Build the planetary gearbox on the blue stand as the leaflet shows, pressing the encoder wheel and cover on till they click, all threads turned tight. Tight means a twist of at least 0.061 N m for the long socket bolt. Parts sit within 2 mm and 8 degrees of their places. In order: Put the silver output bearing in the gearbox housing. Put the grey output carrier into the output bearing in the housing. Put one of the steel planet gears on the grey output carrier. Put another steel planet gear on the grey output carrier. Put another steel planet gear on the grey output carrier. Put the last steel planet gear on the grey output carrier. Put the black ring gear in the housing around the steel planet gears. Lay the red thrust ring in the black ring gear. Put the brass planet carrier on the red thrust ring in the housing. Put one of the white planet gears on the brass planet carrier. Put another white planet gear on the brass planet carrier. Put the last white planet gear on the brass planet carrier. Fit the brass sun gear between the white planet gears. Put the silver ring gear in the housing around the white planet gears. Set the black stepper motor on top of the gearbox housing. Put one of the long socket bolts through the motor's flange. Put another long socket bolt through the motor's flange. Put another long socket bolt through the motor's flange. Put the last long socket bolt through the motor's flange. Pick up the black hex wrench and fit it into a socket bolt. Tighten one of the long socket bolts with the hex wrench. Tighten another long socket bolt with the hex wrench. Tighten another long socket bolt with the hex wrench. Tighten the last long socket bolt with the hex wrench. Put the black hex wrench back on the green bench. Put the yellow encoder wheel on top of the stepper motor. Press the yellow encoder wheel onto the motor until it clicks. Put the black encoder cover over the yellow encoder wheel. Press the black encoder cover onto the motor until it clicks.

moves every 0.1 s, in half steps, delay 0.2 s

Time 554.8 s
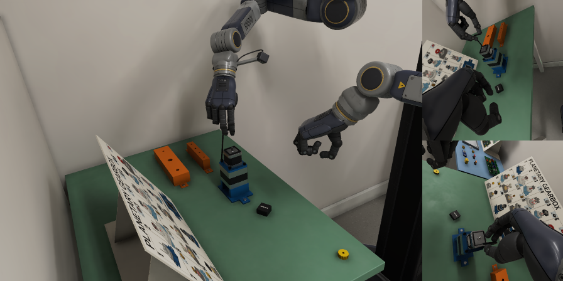C529 R503603455500600501475501403010t515534625i524559626m506560626r490541566l479539560e533530551 L552610420500600500588500452006t517468606i518437608m507457574r490460566l479461559e615559339

R501500485500558500500e480530483
R495498485498566500500
R492498481498572502500
R490498480500578502500e454526434
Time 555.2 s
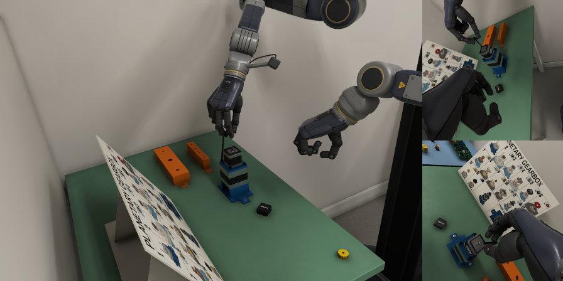C529 R504603452500600501438501421010t515534625i524559626m506559626r490540566l479539560e530529547 L553610420500600500588500452006t517468606i518437608m507457574r490460566l479461559e615559339

R484498481500596500500e448524400
R478498482500612500500e447528376
R475498485502618500500e456530370
R474498491502616502500e471530375
